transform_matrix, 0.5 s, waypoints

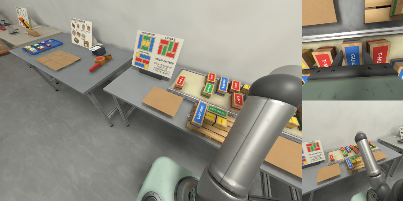R 617 -173 39, 0 0 -100, 1 100 0, 55. Base. Camera -2 188 549, 55 32 -78, 50 -86 0
matrix: -1.000 0.010 -0.005 0.617 0.010 1.000 -0.003 -0.173 0.005 -0.003 -1.000 0.039; gripper: 0.055
base: 0.000 0.000 0.000

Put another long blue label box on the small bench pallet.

matrix: -1.000 0.010 -0.005 0.607 0.010 1.000 -0.002 -0.169 0.005 -0.002 -1.000 0.077; gripper: 0.046
